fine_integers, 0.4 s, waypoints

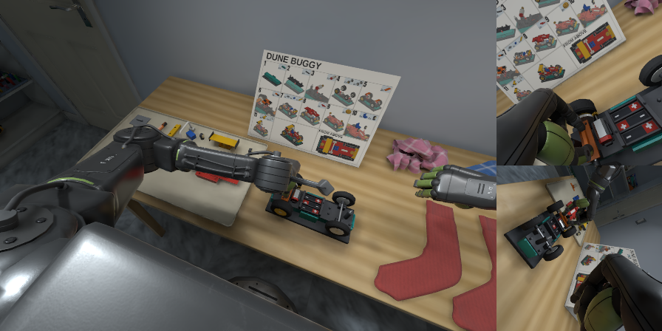R 476 -270 159, 43 17 -89, -7 99 16, 0, tips 21 44 80, 17 48 124, 6 43 75, -10 40 66, -22 39 60. L 418 34 78, -2 -10 -99, -100 -1 3, 13, tips 14 -24 124, 16 -58 125, 6 -45 64, -10 -42 57, -21 -41 52. Base. Head 22 55. Camera 90 25 625, 53 22 -82, 38 -93 0
47556,-26968,15874,-416,26874,2316,0,2081,4449,8001,1722,4764,12445,569,4310,7461,-979,4025,6623,-2241,3895,5960,41799,3402,7835,21705,-21410,844,1275,1431,-2373,12444,1582,-5812,12509,636,-4484,6413,-1021,-4234,5722,-2140,-4113,5204,0,0,0,3884,9547

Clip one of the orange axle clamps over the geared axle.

47462,-26946,15936,-422,26866,2300,0,2079,4458,7998,1710,4747,12471,592,4356,7492,-977,4026,6614,-2239,3896,5952,41825,3474,8308,21732,-21424,843,0,1556,-3302,12259,1669,-5050,12266,628,-4430,6424,-1033,-4258,5688,-2114,-4030,5288,-5,11,2,3878,9545
